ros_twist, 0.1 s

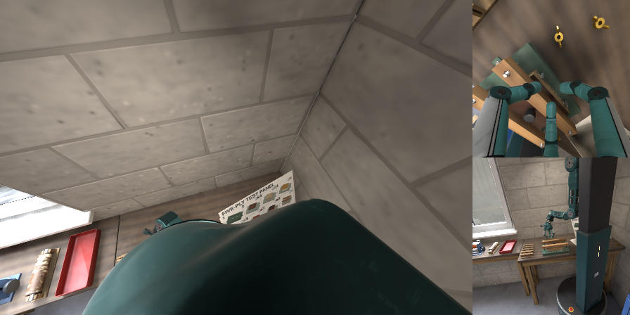R 342 123 106, -2 -5 -100, -1 -100 5, 35, tips 0 -27 151, 22 12 150, -22 13 150. Base. Camera 83 -46 968, 41 -37 -83, -66 -75 0

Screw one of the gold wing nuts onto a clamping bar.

twist: {linear: {x: 0.202, y: 0.059, z: -0.113}, angular: {x: 0.11, y: -0.01, z: -0.59}}
gripper: {position: 0.042}
thumb: {thumb_x: 0.000, thumb_y: -0.035, thumb_z: 0.009}
index: {index_x: 0.042, index_y: 0.024, index_z: 0.014}
middle: {middle_x: -0.046, middle_y: 0.022, middle_z: 0.015}
cmd_vel: {linear: {x: 0.000, y: 0.000}, angular: {z: 0.00}}
